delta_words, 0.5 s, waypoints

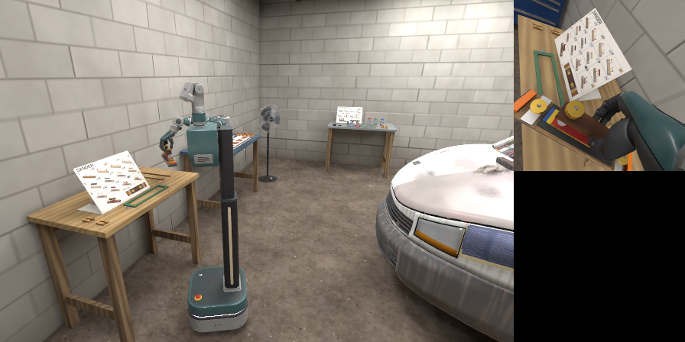R -650 518 1941, 1 100 -1, -89 0 -45, 22, tips 15 27 124, 24 64 126, 6 64 125, -10 43 56, -22 42 51. Base. Camera 768, 0 33 94, 100 0 0

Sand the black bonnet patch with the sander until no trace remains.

R up 3 close 15t504531488i497482493m499485494r500500500l501499501 B493493499
